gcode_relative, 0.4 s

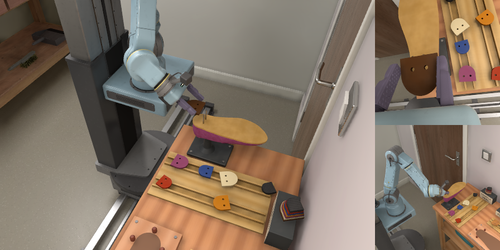R 383 -313 1020, 78 1 -62, 1 -100 0, 54. Base. Camera 630 -936 1635, -27 65 -71, 92 39 1

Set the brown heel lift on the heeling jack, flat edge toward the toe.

G91 G1 X20.1 Y7.5 Z-11.5 A0.0 B0.0 C0.0 S44.2
